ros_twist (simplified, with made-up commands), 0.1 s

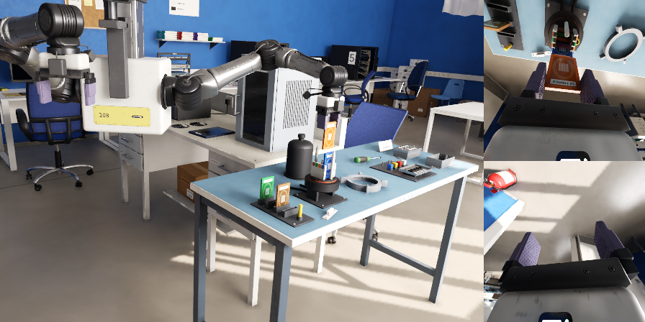R 590 31 418, 0 0 -100, 0 100 0, 94. L 102 755 288, 0 0 -100, -64 76 0, 57. Base. Camera 1516 450 575, -95 0 -30, -2 100 5

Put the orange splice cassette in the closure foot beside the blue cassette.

right_twist: {linear: {x: 0.000, y: 0.000, z: 0.000}, angular: {x: 0.00, y: 0.00, z: 0.00}}
right_gripper: {position: 0.094}
left_twist: {linear: {x: 0.001, y: -0.004, z: -0.026}, angular: {x: 0.00, y: 0.00, z: 0.00}}
left_gripper: {position: 0.048}
cmd_vel: {linear: {x: 0.000, y: 0.000}, angular: {z: 0.00}}
